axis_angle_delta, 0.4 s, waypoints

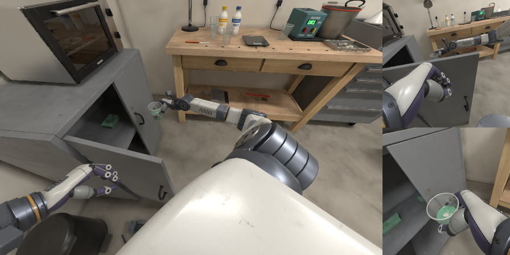R 639 -334 686, 36 70 -62, 89 -46 0, 56, tips 15 14 125, 20 85 125, 4 85 125, -12 82 121, -28 81 109. L 349 10 826, -28 -46 -84, -60 77 -22, 4, tips 16 -36 125, 21 -53 126, 4 -57 125, -12 -57 122, -28 -59 109. Base. Camera 102 -57 1219, 43 -48 -77, -74 -67 0

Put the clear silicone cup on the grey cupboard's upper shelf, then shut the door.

right position: 0.0 0.0 -1.4; gripper: 4.1; thumb: 0.0 1.4 -0.2; index: 0.1 -0.8 0.0; middle: 0.0 -0.4 -0.1; ring: 0.0 -0.1 0.1; little: 0.0 0.1 0.0
left position: 0.0 0.1 -1.4; gripper: 0.0; thumb: 0.0 -1.6 -0.5; index: -0.1 0.9 -0.3; middle: 0.0 0.7 -0.1; ring: 0.0 0.6 0.0; little: 0.0 0.5 0.0
base: 0.0 0.0 0.0
